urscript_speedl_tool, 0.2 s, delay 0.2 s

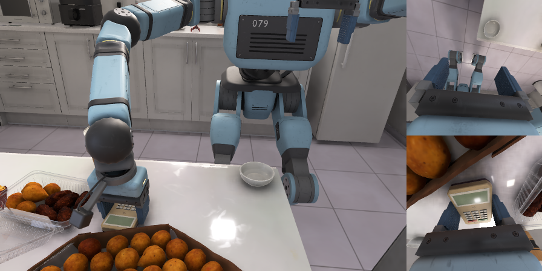R -145 392 429, 2 99 13, -99 0 15, 63. L 232 68 589, 0 100 0, -100 0 5, 94. Camera 411, 1 45 89, 100 -3 0

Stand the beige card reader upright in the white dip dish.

speedl(in_tool([-0.036, -0.043, -0.156, 0.00, 0.61, -0.05]), a=5) # right
rq_move(110) # right
speedl(in_tool([0.000, 0.000, 0.000, 0.00, 0.00, 0.00]), a=5) # left
rq_move(0) # left
